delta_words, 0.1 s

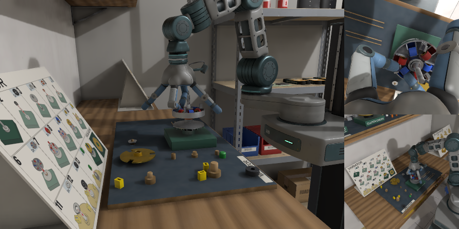R 21 191 804, 2 100 6, -32 7 -95, 21, tips 0 -20 127, 124 0 138, 0 20 127, -124 0 138. Base. Camera 1154, -1 24 97, 100 2 0

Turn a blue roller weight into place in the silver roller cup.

R down 1 tipaway 0 open 1t500500501i500500500m500500501r500500499 B500500500
